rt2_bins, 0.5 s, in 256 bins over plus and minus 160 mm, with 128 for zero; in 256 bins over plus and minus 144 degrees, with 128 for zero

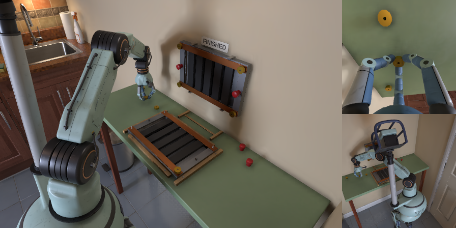R 462 390 43, 0 1 -100, -76 65 0, 20, tips 0 -18 146, 16 8 147, -16 9 147. Base. Camera -67 -503 677, 50 63 -59, 78 -63 -2

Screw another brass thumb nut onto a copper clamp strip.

0 127 48 147 128 128 154 245 128 128 128 128 128 128 128 128 128 128 128 128
